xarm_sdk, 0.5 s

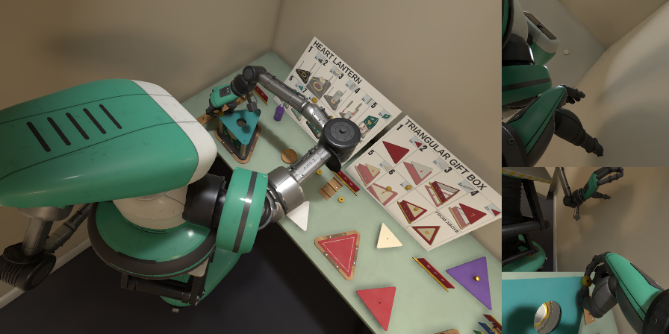R 427 -46 131, 2 2 -100, -35 94 1, 6, tips 15 32 107, 20 63 108, 6 44 71, -10 41 65, -21 40 58. L 223 304 240, 53 65 54, 3 62 -78, 96, tips 15 12 123, 21 -106 124, 4 -106 125, -13 -107 122, -28 -104 102. Base. Camera -99 -195 945, 40 0 -92, 22 -97 10
right.set_servo_cartesian([427.4, -46.2, 131.4, 179.5, 1.2, -159.5])
right.set_gripper_position(56)
right.move_thumb(15.4, 32.4, 107.1)
right.move_index(19.9, 63.3, 108.2)
right.move_middle(6.5, 44.2, 71.4)
right.move_ring(-10.1, 40.8, 64.7)
right.move_little(-21.0, 39.7, 58.3)
left.set_servo_cartesian([222.8, 304.3, 240.1, -55.3, 18.2, -27.0])
left.set_gripper_position(850)
left.move_thumb(15.1, 12.0, 123.1)
left.move_index(21.1, -105.7, 124.2)
left.move_middle(4.0, -106.3, 125.3)
left.move_ring(-12.5, -106.9, 121.6)
left.move_little(-28.1, -104.4, 102.2)
base.move(0.0, 0.0, 0.0)

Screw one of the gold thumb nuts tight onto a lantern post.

right.set_servo_cartesian([427.2, -46.0, 131.1, 179.6, 1.3, -159.6])
right.set_gripper_position(114)
right.move_thumb(18.4, 27.8, 106.0)
right.move_index(17.2, 67.5, 107.8)
right.move_middle(6.5, 44.2, 71.1)
right.move_little(-20.6, 39.7, 58.4)
left.set_servo_cartesian([222.5, 304.4, 240.2, -55.3, 18.1, -27.0])
left.move_middle(4.0, -106.2, 125.3)
base.move(0.3, 0.1, 0.0)
